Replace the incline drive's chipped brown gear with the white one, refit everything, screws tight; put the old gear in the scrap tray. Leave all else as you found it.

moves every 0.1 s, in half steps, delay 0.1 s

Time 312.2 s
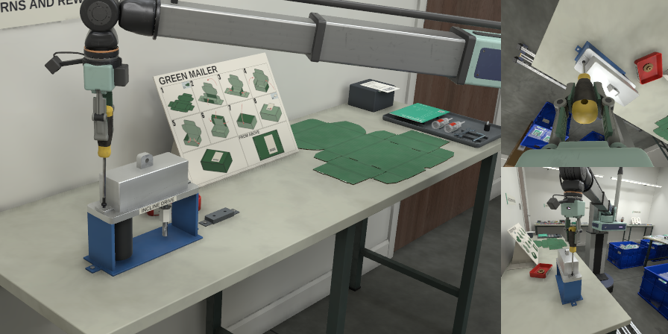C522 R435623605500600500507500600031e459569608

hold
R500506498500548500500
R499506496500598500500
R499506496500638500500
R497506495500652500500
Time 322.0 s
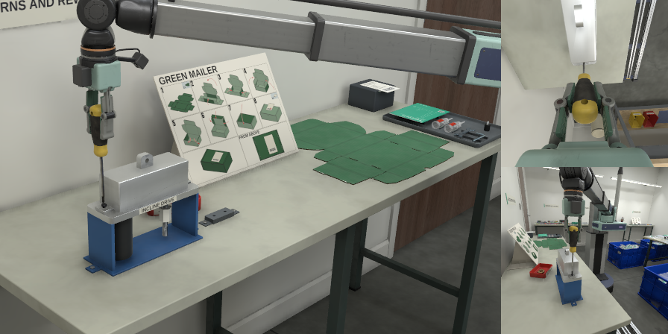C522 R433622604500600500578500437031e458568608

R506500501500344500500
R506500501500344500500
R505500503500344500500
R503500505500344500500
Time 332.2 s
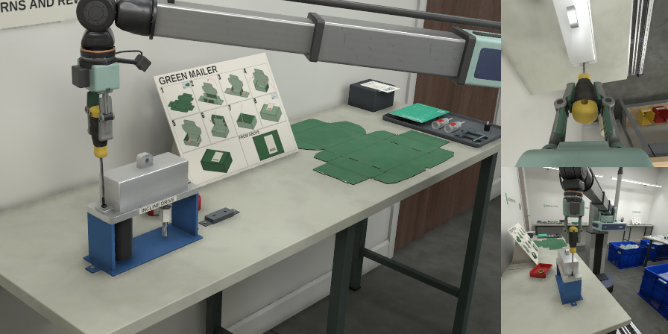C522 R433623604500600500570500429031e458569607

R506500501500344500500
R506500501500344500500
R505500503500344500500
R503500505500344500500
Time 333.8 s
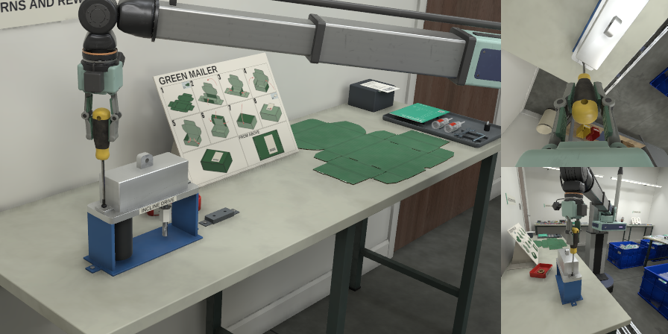C522 R434624604501600500597499475031e458570607

R493506503500658502500
R493506503500658502500
R495506505500658500500
R495506505500660500500
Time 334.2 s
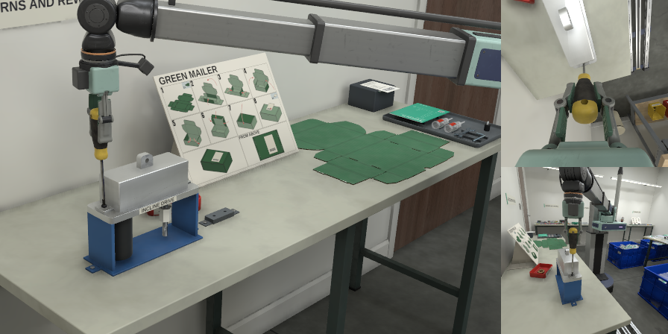C522 R433624604500600499543500410031e458570608

R497506505500660500500
R499506506500660500500
R499506504500658500500
R501506504500658500500
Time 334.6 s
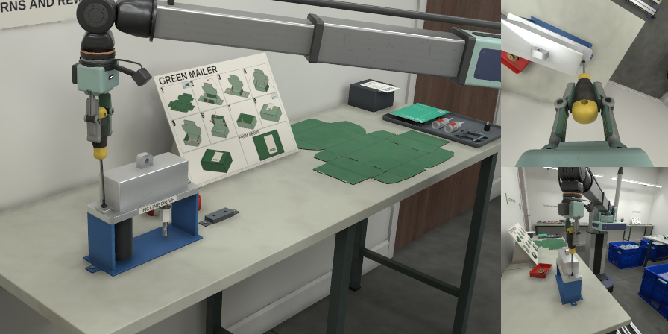C522 R433624605500600500459500409031e457570608

R501506504500658500500
R504506503500660500500
R504506503500660500500
R504506501500660500500
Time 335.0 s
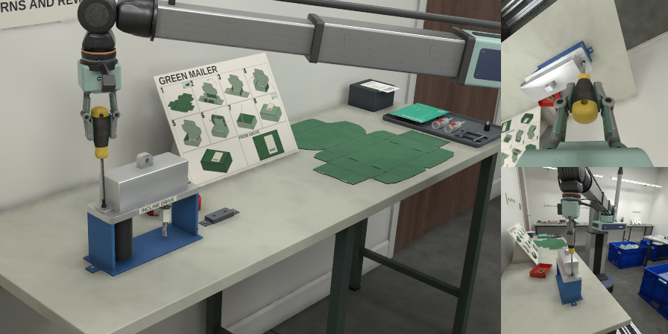C522 R433624606500600500404500472031e458570609

R504506499500650500500
R502506498500610500500
R500506498502564500500
hold
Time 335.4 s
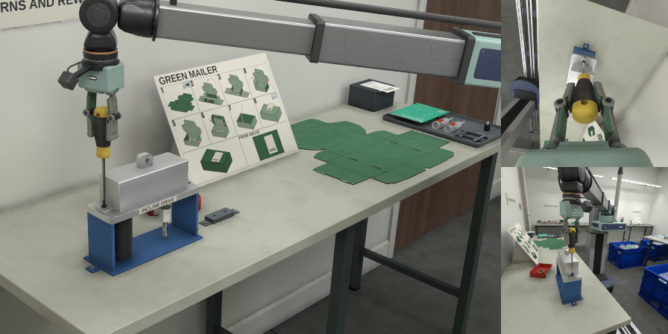C522 R434624606500600500414500550031e458570609

hold
hold
hold
R498498500
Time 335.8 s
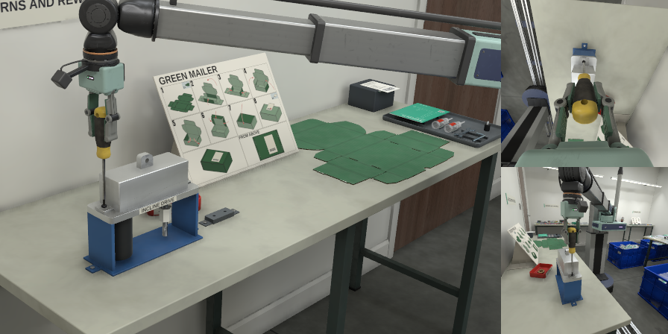C522 R434624606500600500420500560031e458570609

R498492500500494502500
R498492502500454502500
R496492501500406502500
R496496501500368500500
R494498499500350500500
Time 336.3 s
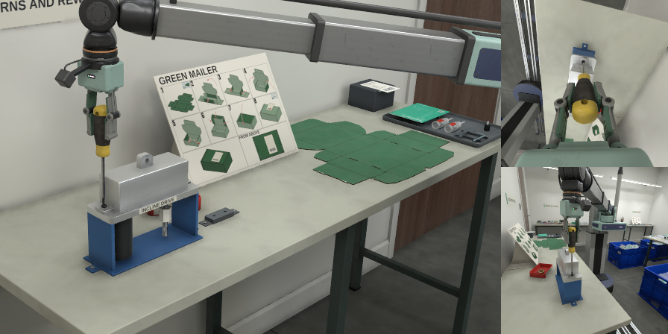C522 R434623606500600500410500543031e458569609

R495498497500346500500
R497498495500344500500
R497500495500344500500
R497500493500344500500
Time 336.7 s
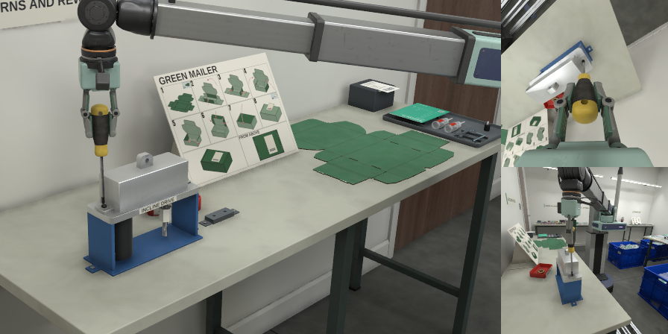C522 R433623605499600500408500462031e458569609

R499500494500344500500
R499500494500344500500
R501500494500344500500
R503500496500342500500
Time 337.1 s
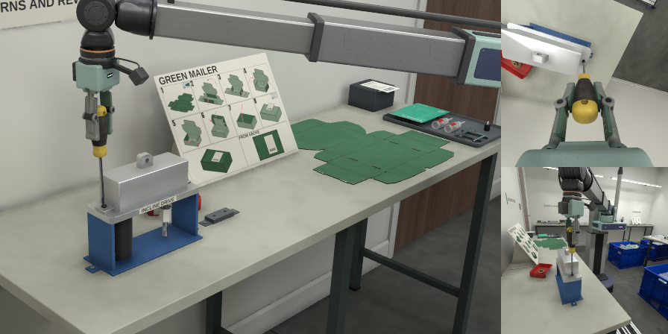C522 R433623604500600500469500405031e458569608

R505500497500342500500
R505498497500342500500
R505498497500344500500
R504498499500344500500
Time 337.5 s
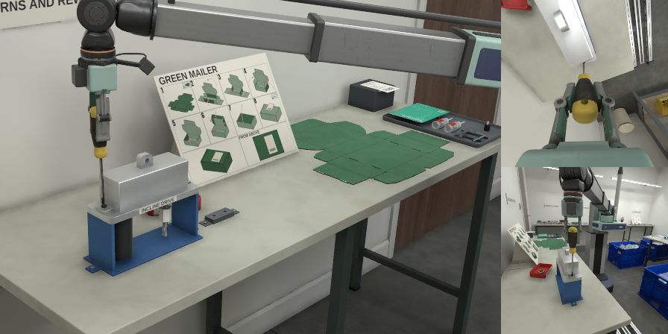C522 R433623604500600499553500415031e458569608

R506500499500344500500
R506500501500344500500
R506500501500344500500
R505500503500344500500
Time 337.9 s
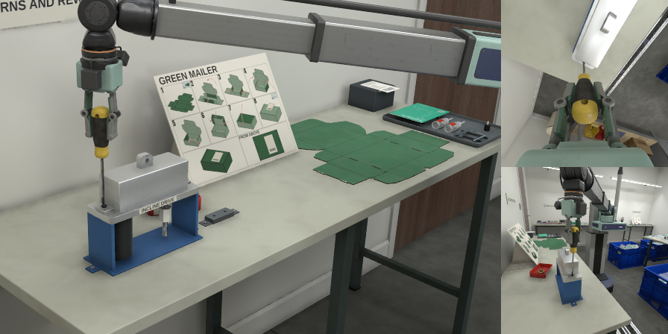C522 R434623604500600500599500486031e458569607

R503500505500342500500
R503500505500350500500
R501506504500392500500
R502514502500446502500
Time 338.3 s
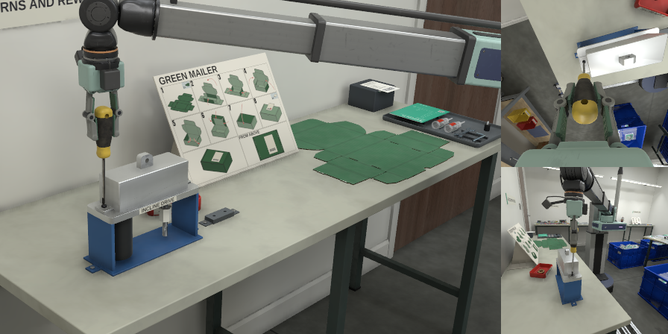C522 R435623604501600500575499566031e459569608

R500514500500524502500
R498508498500588502500
R497508495500630500500
R495508495500650500500
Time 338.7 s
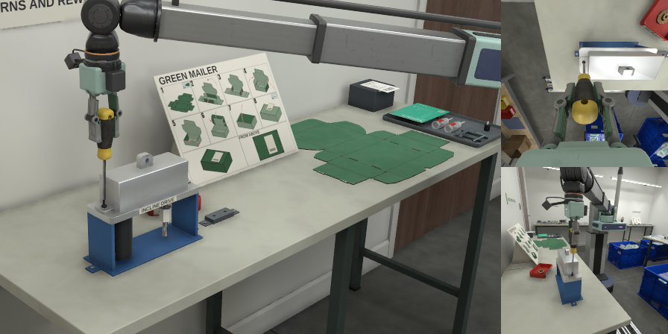C522 R435624604500600500570500571031e459570608

R493508494500656500500
R493508496500658500500
R492508498500658500500
R492508500500660500500
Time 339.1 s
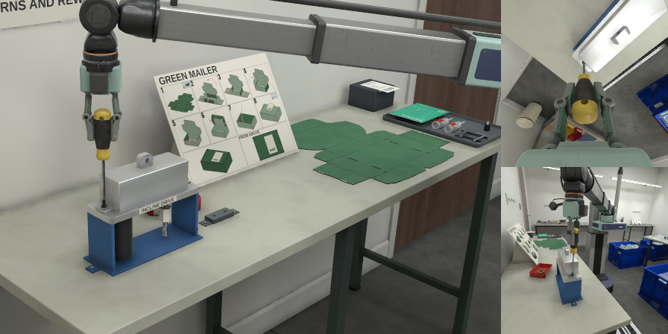C522 R434624604500600500600500496031e458570607

R494508501500660502500
R493508503500660502500
R493508503500658502500
R493508505500658500500
